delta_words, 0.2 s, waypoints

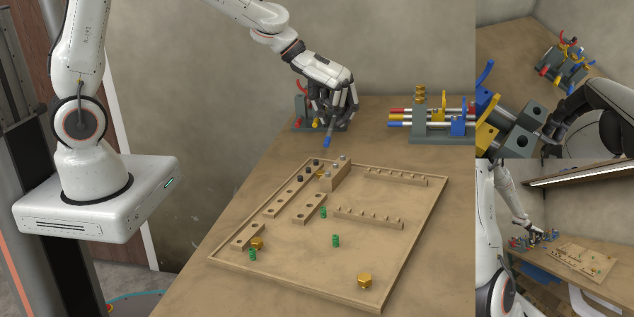R 179 492 1212, 0 100 2, 95 0 -32, 11, tips 22 50 177, 35 82 179, 11 83 178, -15 61 79, -31 59 72. Base. Camera 541, -6 42 90, 99 13 0

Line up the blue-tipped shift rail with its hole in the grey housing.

R right 0 open 1t500501500i500502500m500502500r500501500l501500500 B500500500
